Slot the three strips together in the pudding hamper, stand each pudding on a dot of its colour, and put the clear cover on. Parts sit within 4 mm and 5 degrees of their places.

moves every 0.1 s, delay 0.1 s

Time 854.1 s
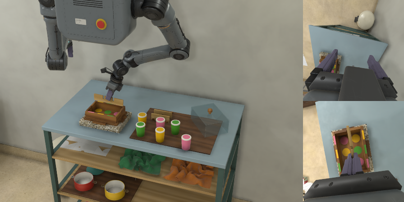C530 R433791758465593512533500594005e527702727 L370759820501600500530499596094e377720731

R494515499
R499511499
R501507499
hold
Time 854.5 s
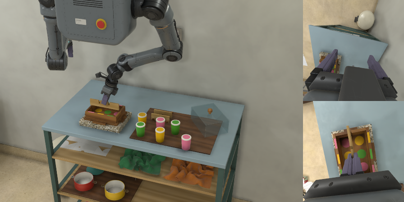C530 R429797757468594511533500594005e521704728 L370759820501600500530499595094e377720731

hold
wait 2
R501501500
R501502500
R501503500
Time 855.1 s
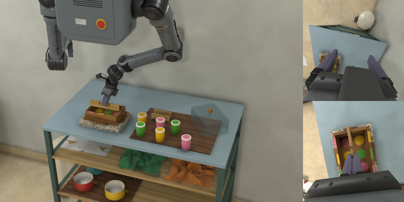C530 R429798757468594511533500594005e521705728 L370759820501600500530499596094e377720731

R500502500
R500501501
R501501502
hold
